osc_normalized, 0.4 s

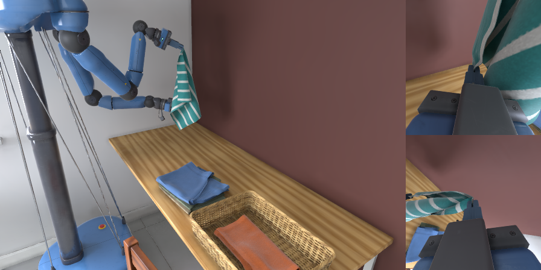R 605 -86 655, 88 -22 -42, 36 -27 89, 2. L 649 -38 288, 82 -55 -18, -56 -83 0, 2. Base. Camera -49 -1488 805, 45 80 -39, 87 -49 0

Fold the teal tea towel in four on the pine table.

[-0.013, -0.006, -0.046, -0.002, 0.063, 0.030, 1.00, -0.061, 0.229, 0.105, 0.089, 0.098, -0.223, 1.00, 0.000, 0.000, 0.000]
